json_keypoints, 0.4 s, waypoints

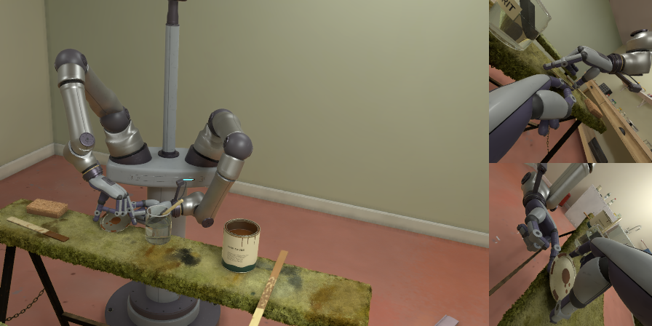R 486 -160 24, 18 0 -98, 31 95 6, 71, tips 17 -12 136, 28 114 138, 6 37 98, -11 30 88. L 373 -132 11, -31 -95 -5, -95 31 2, 0, tips 36 -86 104, 29 -124 133, 5 -28 83, -11 -24 77. Camera 1889 15 805, -92 15 -37, 13 99 9
{"right": {"points": [464.0, -160.9, 142.2, 471.6, -203.7, 21.5, 499.8, -117.3, 27.0], "thumb": [16.6, -12.2, 135.7], "index": [28.3, 114.0, 137.6], "middle": [5.5, 36.6, 98.3], "ring": [-10.9, 30.4, 88.0]}, "left": {"points": [410.2, -18.0, 16.3, 363.4, -128.8, 10.7, 382.4, -135.0, 10.3], "thumb": [35.8, -85.8, 103.8], "index": [29.4, -123.8, 132.6], "middle": [5.5, -27.6, 83.2], "ring": [-10.5, -24.1, 76.7]}}

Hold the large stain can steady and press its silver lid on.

{"right": {"points": [461.5, -161.4, 142.2, 469.2, -204.2, 21.4, 497.6, -117.5, 27.0], "thumb": [16.7, -11.7, 135.4], "index": [28.5, 113.8, 137.4], "middle": [5.5, 36.1, 97.9], "ring": [-10.9, 30.4, 88.3]}, "left": {"points": [410.1, -18.0, 16.3, 363.3, -128.8, 10.7, 382.3, -135.1, 10.4], "thumb": [35.8, -85.7, 103.8], "index": [29.9, -125.3, 132.1], "middle": [5.5, -27.4, 83.5], "ring": [-10.2, -24.1, 76.5]}}
